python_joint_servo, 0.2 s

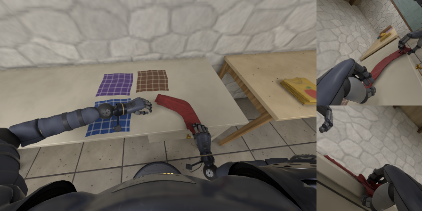R joints 10 58 -92 110 -90 -89 128, 350 -239 796, 87 3 -49, 49 1 87, 31, tips 16 27 124, 21 72 125, 4 73 125, -13 70 122, -28 72 109. L joints 55 52 -87 113 96 -9 -37, 445 23 878, 17 -50 -85, -29 80 -53, 8, tips 15 -35 124, 21 -58 125, 4 -58 125, -12 -59 122, -28 -61 109. Torso joints 693. Base. Head -5 55. Camera 122 -6 1394, 57 -5 -82, -9 -100 0
right.servo_j([0.178, 1.010, -1.606, 1.926, -1.564, -1.553, 2.233])
right.gripper.move(0.031)
right.move_thumb(0.016, 0.027, 0.124)
right.move_index(0.021, 0.072, 0.125)
right.move_middle(0.004, 0.073, 0.125)
right.move_ring(-0.013, 0.070, 0.122)
right.move_little(-0.028, 0.072, 0.109)
left.servo_j([0.966, 0.903, -1.520, 1.978, 1.672, -0.164, -0.647])
left.gripper.move(0.008)
left.move_thumb(0.015, -0.035, 0.124)
left.move_index(0.021, -0.058, 0.125)
left.move_middle(0.004, -0.058, 0.125)
left.move_ring(-0.012, -0.059, 0.122)
left.move_little(-0.028, -0.061, 0.109)
torso.move(0.693)
base.move(0.000, 0.000, 0.000)
head.move(-0.087, 0.959)

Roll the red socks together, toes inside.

right.servo_j([0.176, 1.025, -1.606, 1.957, -1.551, -1.542, 2.210])
right.gripper.move(0.021)
right.move_thumb(0.016, 0.034, 0.122)
right.move_index(0.021, 0.068, 0.124)
right.move_middle(0.004, 0.070, 0.124)
right.move_ring(-0.013, 0.067, 0.122)
right.move_little(-0.027, 0.069, 0.109)
left.servo_j([0.965, 0.903, -1.519, 1.977, 1.673, -0.164, -0.648])
